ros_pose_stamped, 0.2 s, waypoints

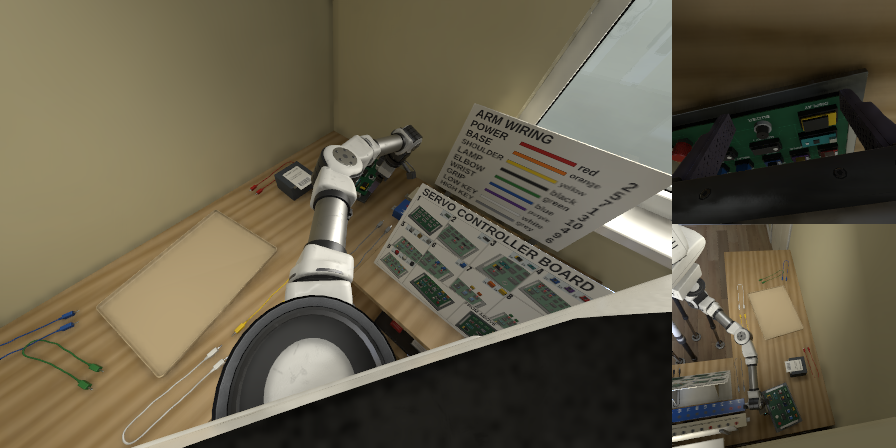R 830 -351 55, 22 22 -95, -69 72 0, 100. Base. Head -15 55. Camera 240 -19 689, 55 -15 -82, -26 -97 0
pose: {position: {x: 0.8296, y: -0.3508, z: 0.0553}, orientation: {x: -0.366, y: 0.917, z: 0.060, w: 0.145}}
gripper: {position: 0.1004}
base: {forward: 0.0000, left: 0.0000, turn_left: 0.000}
head: {pan: -0.262, tilt: 0.959}

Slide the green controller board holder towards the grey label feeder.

pose: {position: {x: 0.8296, y: -0.3508, z: 0.0533}, orientation: {x: -0.367, y: 0.917, z: 0.059, w: 0.145}}
base: {forward: 0.0000, left: -0.0001, turn_left: 0.000}
